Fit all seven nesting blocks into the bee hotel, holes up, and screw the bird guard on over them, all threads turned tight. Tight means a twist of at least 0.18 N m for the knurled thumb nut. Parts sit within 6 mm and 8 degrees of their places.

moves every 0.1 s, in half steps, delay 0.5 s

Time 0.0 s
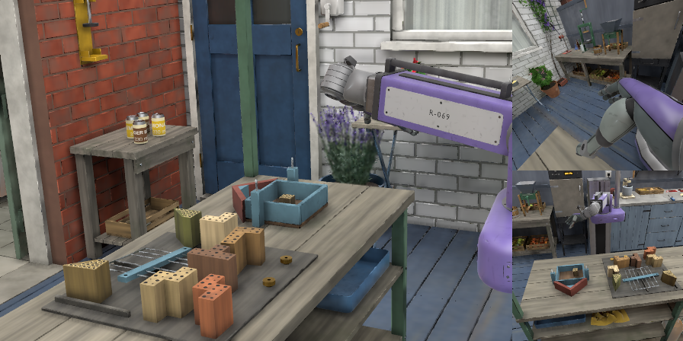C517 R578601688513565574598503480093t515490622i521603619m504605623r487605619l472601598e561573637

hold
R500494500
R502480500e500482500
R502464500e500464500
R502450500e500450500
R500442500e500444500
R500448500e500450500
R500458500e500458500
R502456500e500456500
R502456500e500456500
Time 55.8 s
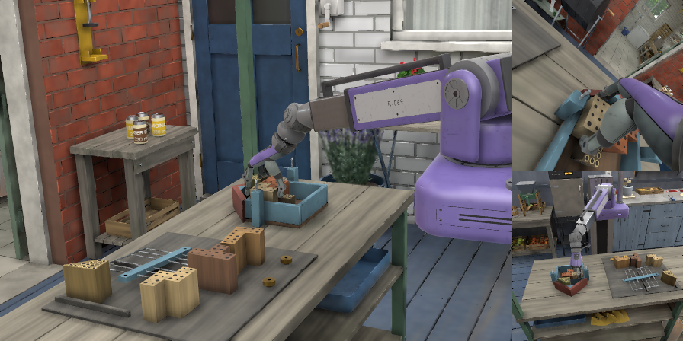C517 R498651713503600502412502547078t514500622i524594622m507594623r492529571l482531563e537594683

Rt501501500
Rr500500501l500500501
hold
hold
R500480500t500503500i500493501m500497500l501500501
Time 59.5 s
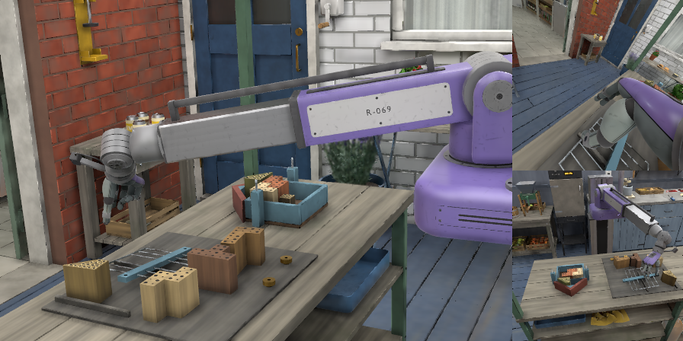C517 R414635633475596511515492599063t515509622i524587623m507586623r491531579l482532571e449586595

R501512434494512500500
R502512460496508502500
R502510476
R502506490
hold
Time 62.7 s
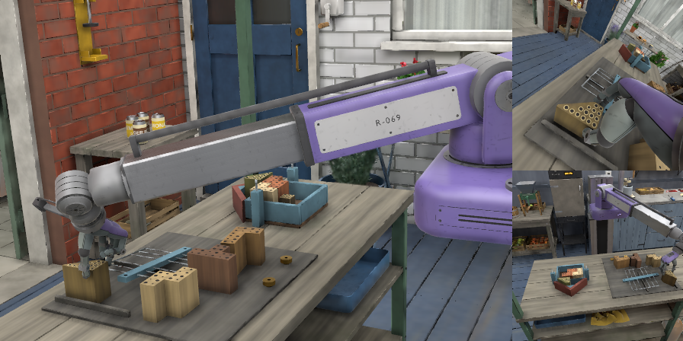C517 R413649597482598507538500593051t515513622i524580623m507578623r491531579l482532571e440595568

hold
Ri500498500
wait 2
Ri500496500
Ri500493500
hold
Rt500512498i499494499m500494499r500500498l500500499
Rt501524495i499490498m499489497r500499496l501499496
Rt503531492i498485497m499486496r500499496l502499496
Rt503528492i498484497r500499496l502499496
R502486502t503529492i498483497m500487496r500499496l502500496
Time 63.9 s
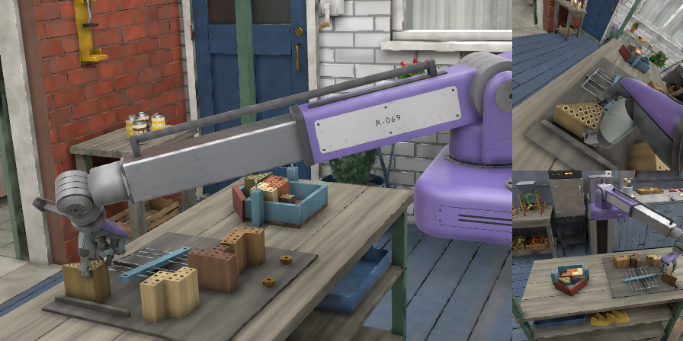C517 R413649597482598507538500593049t515512622i524575623m507578623r491531579l482532571e440595568

R502468502r500499496l501499496
R502440502r500499496l501499496
R504414504r500499496l501499496
R502408530500494498500r500499496
R499430570502486496500r500499496l500500498
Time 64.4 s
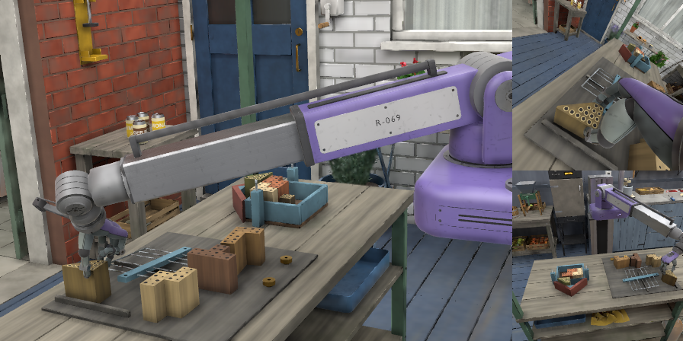C517 R413649597482598507538500593044t515516622i523575623m506575623r492530574l483531565e440595568

R497456604502482494500r500499496
R499472616502478494500
R501480618502478494500r500500497l500501499
R505484618504476494500
R509484618502476494500
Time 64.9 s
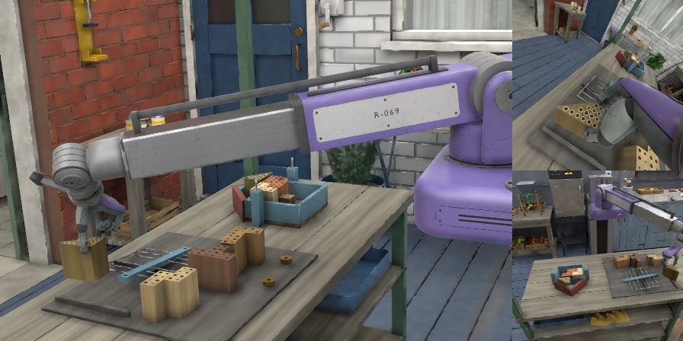C517 R413633600483598507535500594044t515516622i523575623m506575623r492528569l484530559e441580574

R513486618502476494500
R517486618500476496500t504528492r500501498
R521488618500474496500
R527488616500474496500
R531490616500472496500
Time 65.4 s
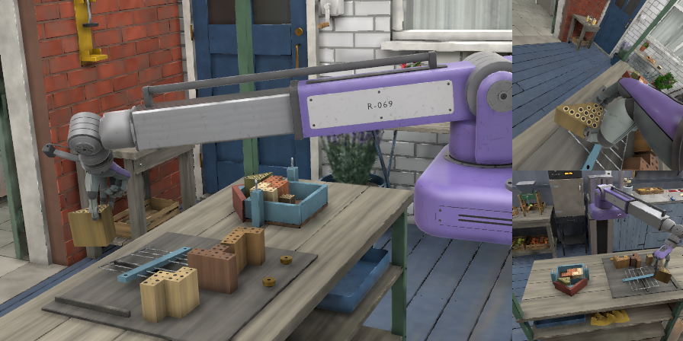C517 R412627629488599505517497599044t515516622i523575623m506575623r492528565l483531557e443576599

R535490614500472496500
R539490614498472496500
R545490610498470496500
R551492610496470498500
R557492606496470498500
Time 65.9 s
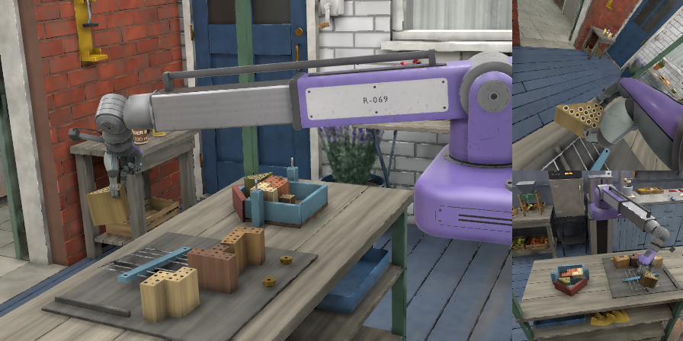C517 R416625655491600503497497600044t516516622i523575623m506575622r492529565l483531557e450574620

R563490603496470500500
R569490599496468500500
R577490595496466502500
R581490589494466502500
R587492585494466502500t502528492i499482497r500500498
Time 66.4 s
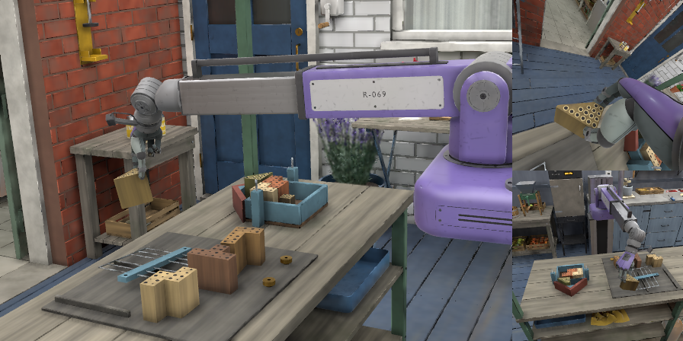C517 R427623686495600498469500595044t516516622i523575623m506575622r492529564l483531557e466571654

R591494577494466504500
R599494571496466506500
R605496563496466506500
R608498555494466506500
R610502549494466508500
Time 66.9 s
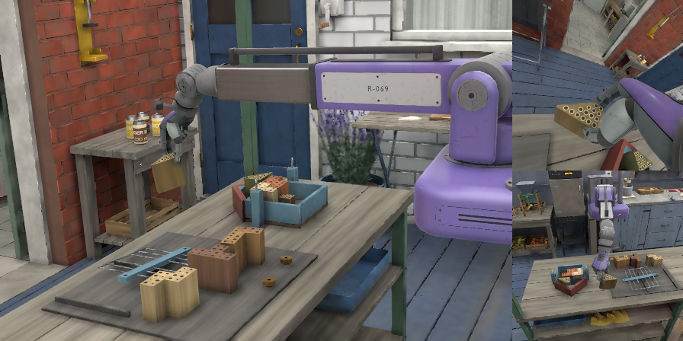C517 R444621710496600492444504583044t516516622i523575623m506575622r492529564l483531557e487569680

R608504541496468510500
R596508531498472508500
R578512519498478506500
R556516510498484504500
R532518504498492502500
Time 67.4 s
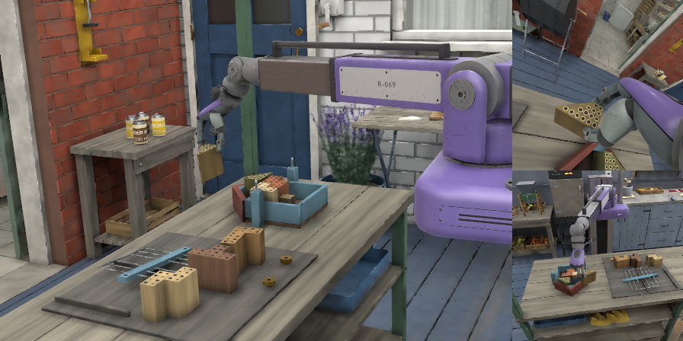C517 R469621726494599486422504563044t515516622i524575623m507575622r492529564l483531557e514570701

R516514502
R506506500500498500500
hold
R500498500500500500500
hold
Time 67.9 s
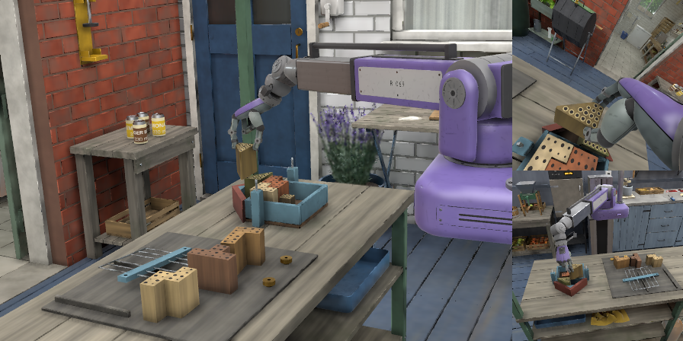C517 R488624732491598483411500546044t515516622i524575623m507575622r492529564l483531557e532574710

hold
hold
hold
hold
hold
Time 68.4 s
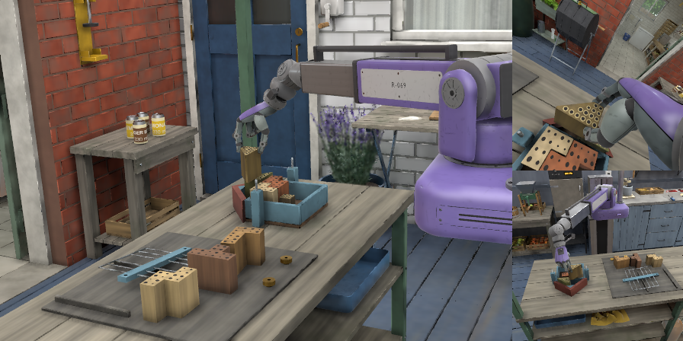C517 R489626733491598482411500545044t515516622i524575623m507575622r492529564l483531557e532575711

hold
R500500500498498500500
R498502500
R496506500498496500500
R494506500498496500500
R496508500
R500508500
R502508498
R502508498
R500510498
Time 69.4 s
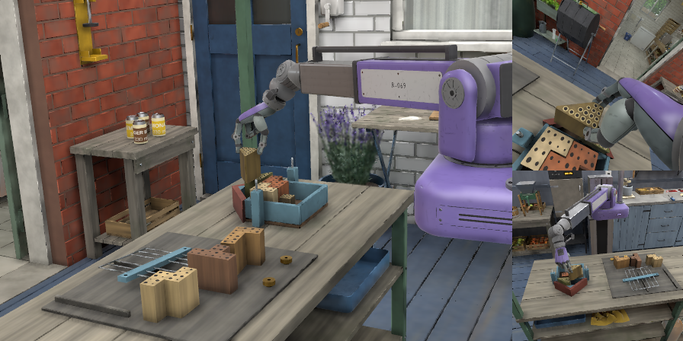C517 R489627733492598481410501543044t515516622i524575623m507575622r492529564l483531557e531576712

R500510500
R502508500
R502508500
R502508498
R500508498
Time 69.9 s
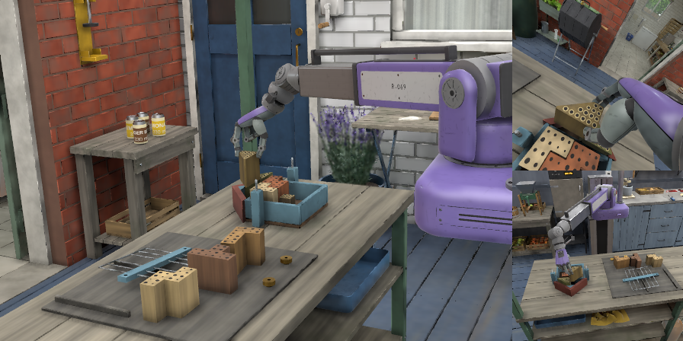C517 R488629733492598480410501543044t515516622i524575623m507575622r492529564l483531557e531579712

R502508498
R502508500
R502510500
R500510498
R500510498
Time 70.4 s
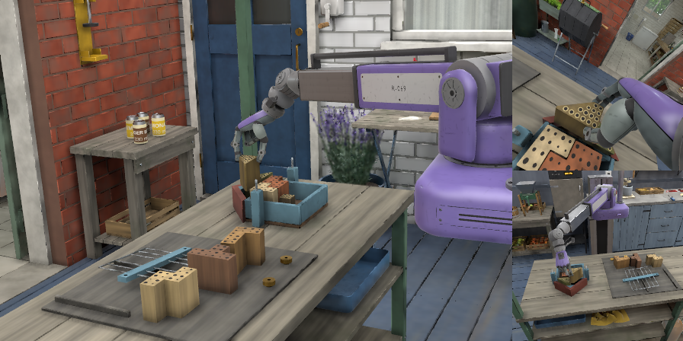C517 R488632733492598480410501543044t515516622i524575623m507575622r492529564l483531557e531581713

R502508498
R502508500t504528492i497482497m499488497
R502508500
hold
hold
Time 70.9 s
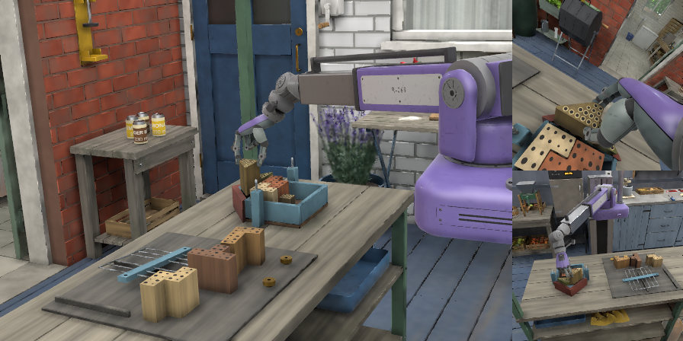C517 R488635733492598480410501543044t515516622i524575623m507575622r492529564l483531557e531583713

R500498498
hold
hold
hold
hold
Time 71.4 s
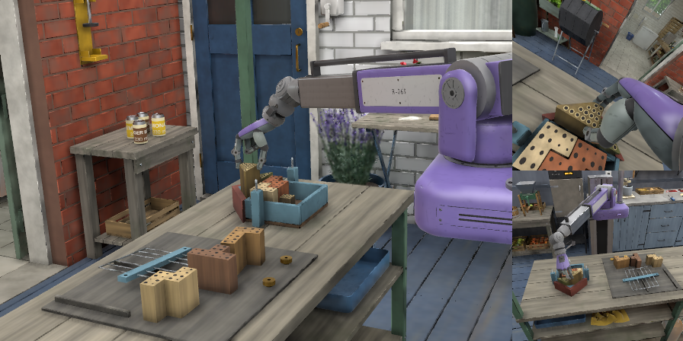C517 R488637733492598480410501543044t516516622i523575623m506575623r492529564l483531557e531585713

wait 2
R502510496t502528492
R502522496
R500528498
R500526500
R502520500
R502512498
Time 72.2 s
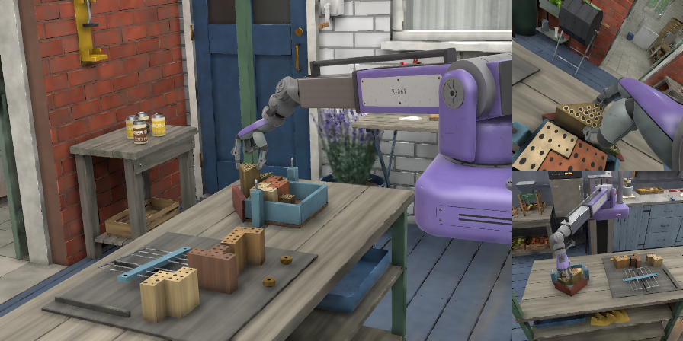C517 R488638733492598480410501543044t516516622i523575623m506575623r492529564l483531557e531586713

hold
hold
hold
Rt501514498i500491499m500494499r500500499
Rt501500500i500501500m500499500r500500501
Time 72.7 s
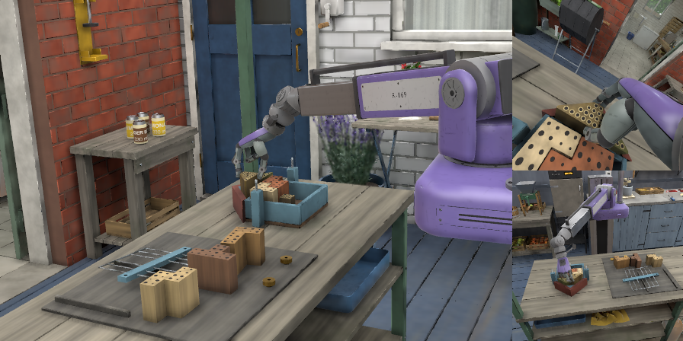C517 R488644733492598480410501543044t515516622i523575623m506575623r492529564l483531557e531591713

Rt500499500m500501500r499500500
Rr500500499
Rt500500499i500501500m500501500r500500499
Rt500499500m500501500
Rt500496500i500505500m500505500r500500501
Rt500494500i500509500m500508500r499501505l500500502
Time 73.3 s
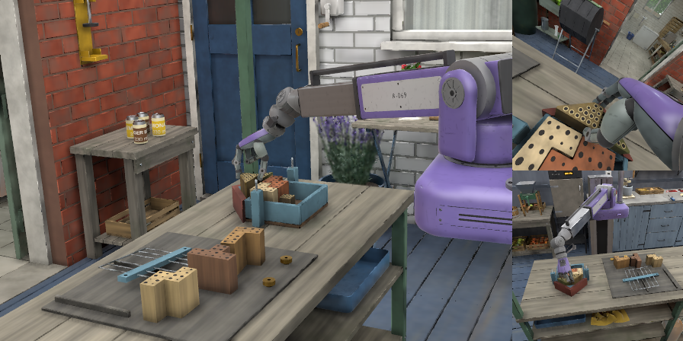C517 R488644733492598480410501543047t515514622i523577623m506576623r492529565l483531557e531591713

Rt500496500r499501506l500500509
Rt500499500l500500506
R500492500i500500499r500501503l499501509
R500478500t500501500i500499500r500501503
R502466498r500501503
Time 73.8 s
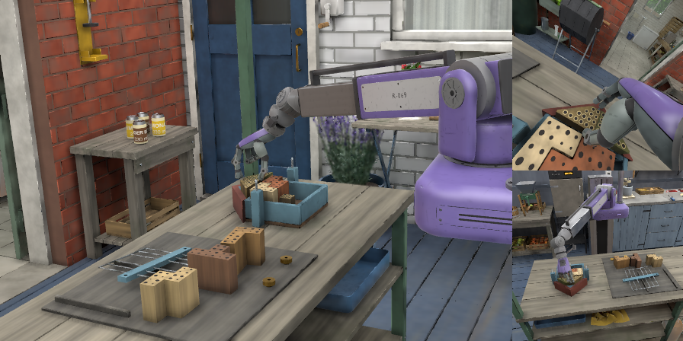C517 R488644733492598480410501543057t515510622i523582623m506582623r492529566l483531557e531591713

R502462498r499501503
R502470498r499501503l501501502
Rl501501502
R500494500
hold
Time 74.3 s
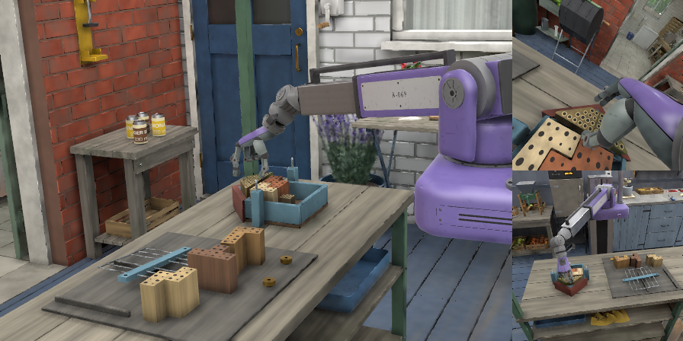C517 R488641733492598480410501543061t515509622i523586623m506585623r492531574l481531568e531588713

hold
R492490486500494500500t500502500i500501500m500498500
R480482470502488502500t500505500i500497500m500495500
R460480446508480504500i500495500m500495500
R445484426512474506500t500504500i501493500m500495500
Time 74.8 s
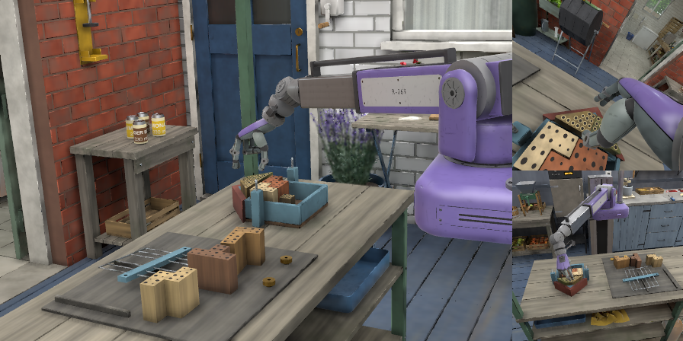C517 R488637733492598480410501543061t515509622i523585623m506585623r491532578l482532570e531585713

R439488417518470508500i501499500
R441492418520470510500i500499500
R445494420524470514500t500502500i500499500
R447496420524470514500i500499500
R451498422524472514500
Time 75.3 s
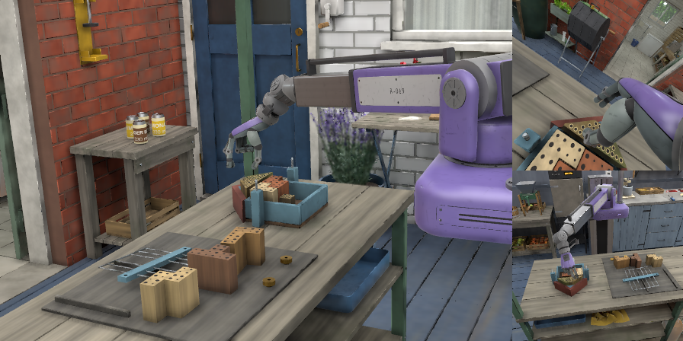C517 R481634724492598484405498531051t515514622i523581623m506580623r491532578l482532570e526583705

R453500422524472514500
R457502418526470514500
R459502412524470514500
R463500404522468510500
R467500398520466508500
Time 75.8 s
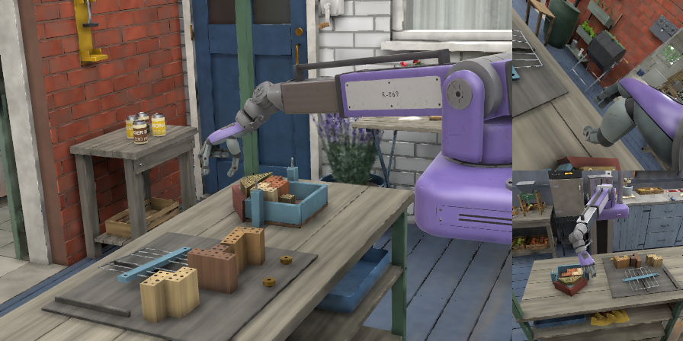C517 R467633704484599500401484504047t515517622i524579623m506578623r491532578l482532570e518584687

R471502392516464502500t500499500i500504500
R477502388510464498500t500506499i500501500m500496499r500499499l501500500
R485502386504464492500t499500500i500502500m501500500r500499500l501500501
R491500384500464486500i500499500m500501500
R501500390498466482500t500498500
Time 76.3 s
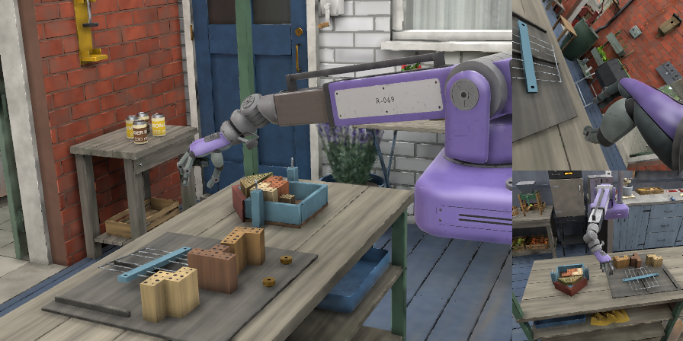C517 R456634682472595515406477474047t515517622i524579623m506578623r491532578l482532570e513587669

R507500392494466480500
R513502396492466478500
R517502398492466476500
R523504402492466476500
R527504402492466478500i500503500l500501500
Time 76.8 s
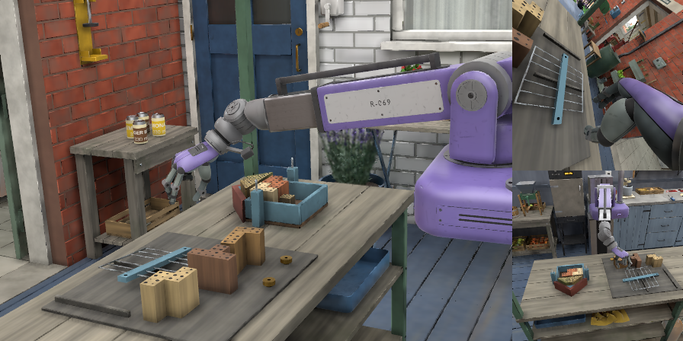C517 R453635653476596511417486446047t515517622i524581623m506578623r491531578l482532571e506585652

R529508406494466480500t500509499i499500500m500495499r500500498l501500499
R527510412496468484500t501518496i499494500m500490498r500499496l501499497
R525512426498472490500t502525493i499488500m500487497r500499496l502499496
R520514440498478494500t500491502i501503500m500505501r500500501l500501502
R514514462498484496500t499483504i501504500
